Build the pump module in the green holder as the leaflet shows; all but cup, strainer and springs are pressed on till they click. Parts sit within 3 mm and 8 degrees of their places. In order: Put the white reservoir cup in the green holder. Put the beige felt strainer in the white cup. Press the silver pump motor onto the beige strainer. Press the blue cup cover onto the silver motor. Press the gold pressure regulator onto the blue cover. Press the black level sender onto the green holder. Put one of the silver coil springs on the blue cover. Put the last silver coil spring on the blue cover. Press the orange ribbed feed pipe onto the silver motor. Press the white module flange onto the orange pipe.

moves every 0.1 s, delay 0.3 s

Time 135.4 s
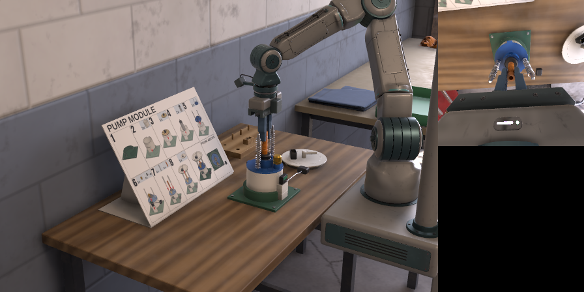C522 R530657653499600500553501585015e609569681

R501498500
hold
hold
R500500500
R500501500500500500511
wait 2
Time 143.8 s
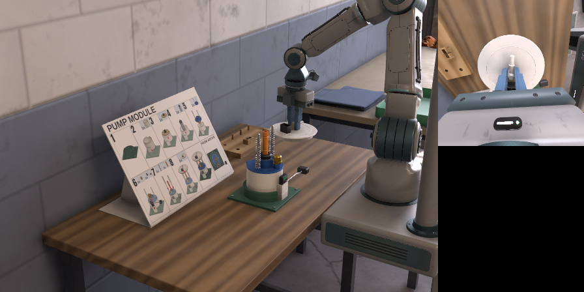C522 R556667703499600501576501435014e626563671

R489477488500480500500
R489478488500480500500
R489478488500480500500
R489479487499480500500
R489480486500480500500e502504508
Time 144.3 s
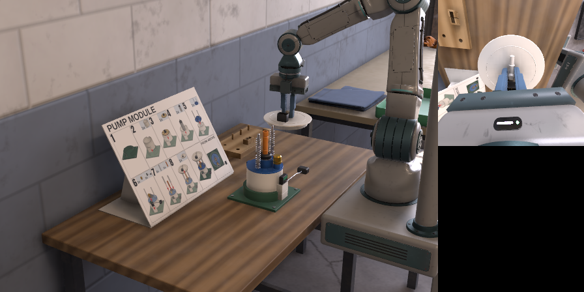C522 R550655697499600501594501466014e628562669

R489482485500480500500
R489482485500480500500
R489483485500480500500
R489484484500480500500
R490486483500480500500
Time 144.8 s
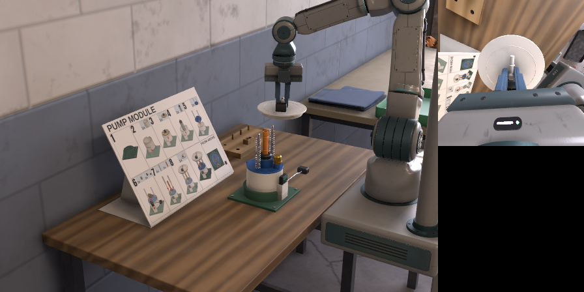C522 R545644690499600501600501501014e629563671

R490487481500480500500e496505508
R491489480500480500500e495505509
R490491479500480500500e493504509
R490493477500480500500e492503507
R491495475500480500500e491503507
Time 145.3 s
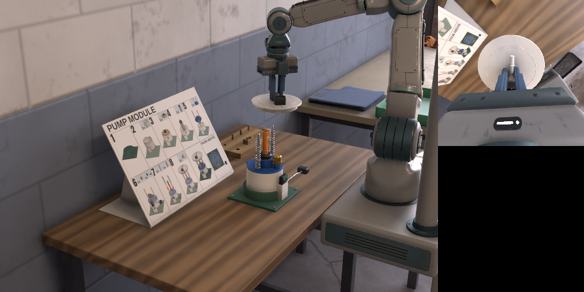C522 R540637682498600501594501535014e628565674

R492497474500480500500e490503506
R492499473500480500500e489503506
R492503472500480500500e487504506
R492505472500480500500e485504506
R492508473500481500500e484503506
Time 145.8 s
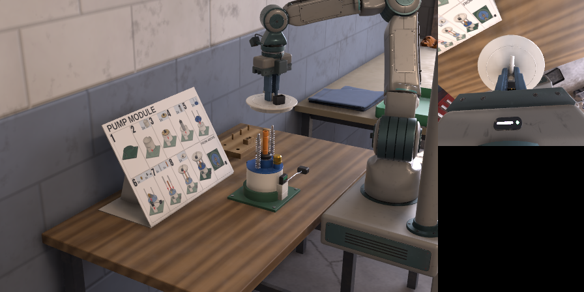C522 R535633670498600501576501565014e624566677

R492513474500482500500e483503506
R494517480500485500500e485504505
R497517488500491500500e490504504
R499512495500496500500e495503503
R500506498e498501502
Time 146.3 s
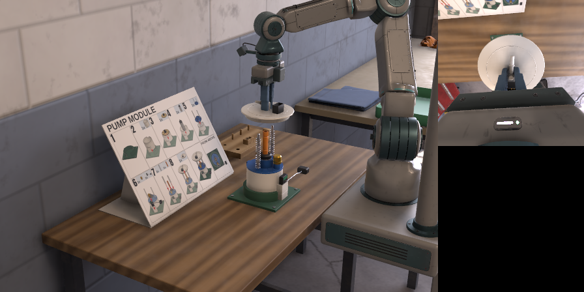C522 R531637656498600501550500587014e616568680

hold
hold
hold
R500500500
R500502500
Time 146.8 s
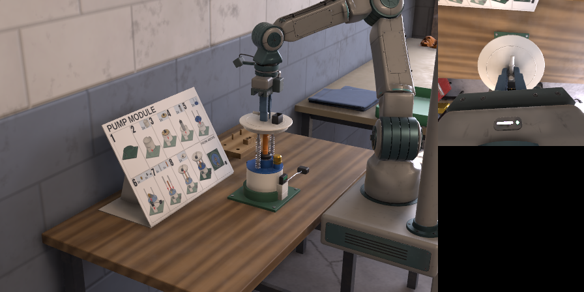C522 R530642653498600501542500591014e613569682

R500504500
R500505500
R500505500
R500506500
R500506501
R500505500
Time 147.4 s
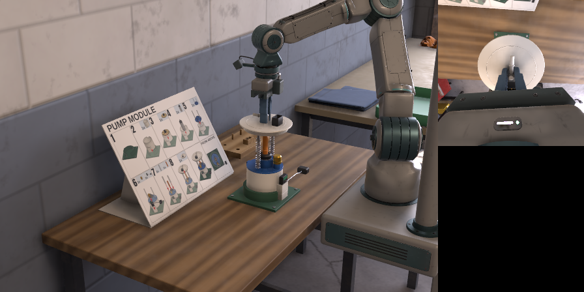C522 R530644653498600501542500591014e613569682

R500505500
R500505500
R500505500
R500505500
R500506500
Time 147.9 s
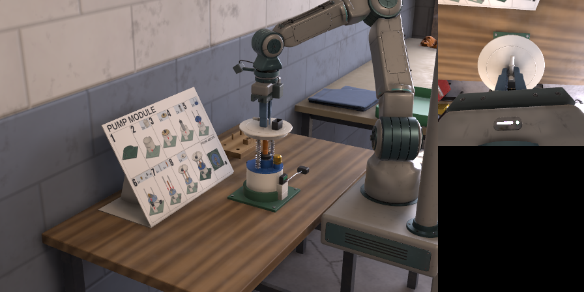C522 R530647653498600501542500591014e612569682

R500508500
R500510500
R501511501e498503503
R501514501e498503504
R500500500e501499498
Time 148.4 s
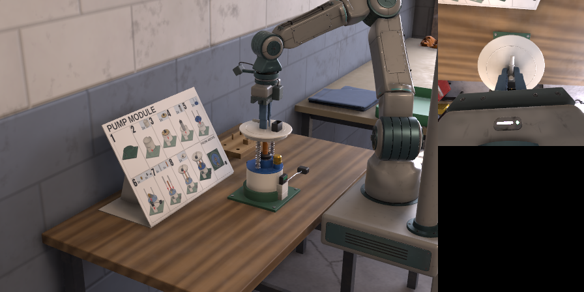C522 R530648653498600501542500591014e612569682

hold
hold
hold
hold
hold
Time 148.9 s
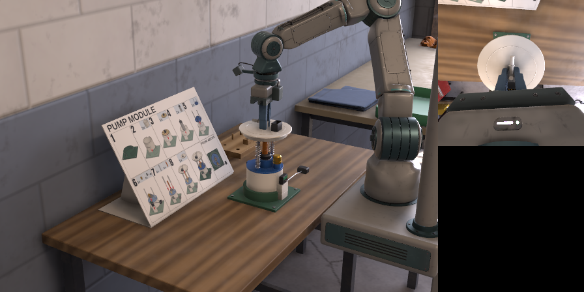C522 R530648653498600501542500591014e612569682

R501497500
R500496501
hold
hold
R501497500
hold
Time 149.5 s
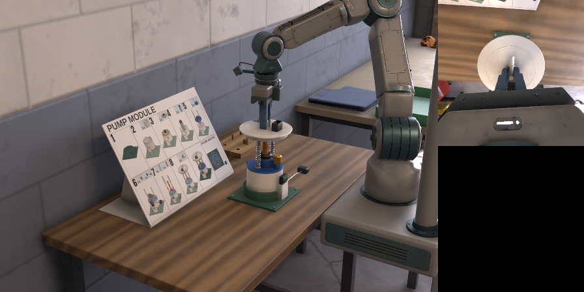C522 R530648653498600501542500591014e612569682

hold
R500499500
R500501500501500500518
hold
R501498500
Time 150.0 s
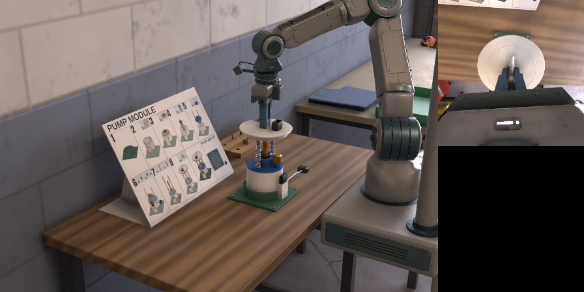C522 R530648653498600500542500591014e612569682

hold
hold
hold
R500494500
R500485500500500500533
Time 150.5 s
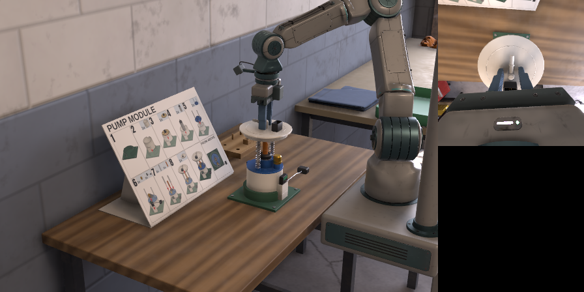C522 R530648653498600501542500591032e612569681

R500469500e506498497
R500457500500500500540e507497496
R500450500500500500533e506496494
R500452500500500499529e504494492
R500462499e501495493
R500476500
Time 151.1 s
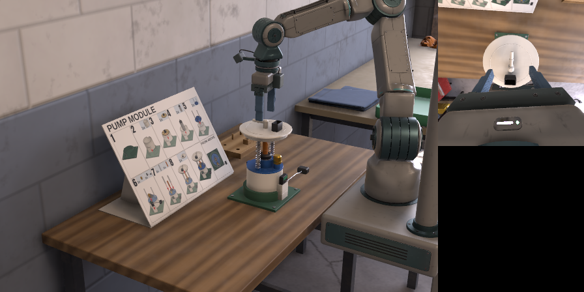C522 R530637653498600501542500591081e615568680

R500489500
R500496500
hold
hold
hold
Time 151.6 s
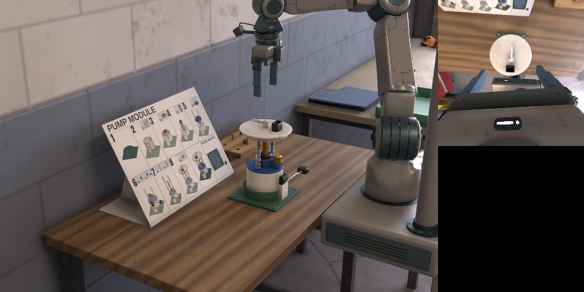C522 R530620653498600501542499591110e616566677

hold
hold
hold
hold
hold
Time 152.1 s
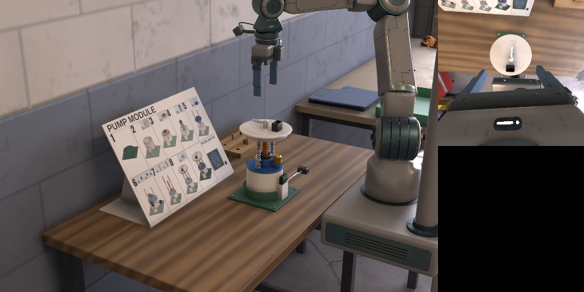C522 R530620653499600501542499591110e616566677

hold
hold
hold
hold
hold
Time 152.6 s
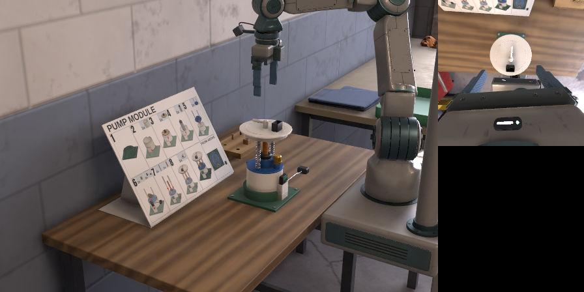C522 R530620653499600501542499591110e616566677

done
